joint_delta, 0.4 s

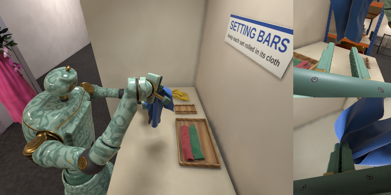R joints 114 21 -47 67 125 -92 -70, 628 -47 446, 38 80 -46, -29 -37 -88, 2. L joints 62 41 -45 97 -45 39 -86, 591 73 208, 28 -94 18, -96 -28 1, 31. Torso joints 228. Base. Camera 614 -609 786, -7 82 -57, 100 5 -5

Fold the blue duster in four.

R500500500499499500500498 L500501500501500498501500 B500500500
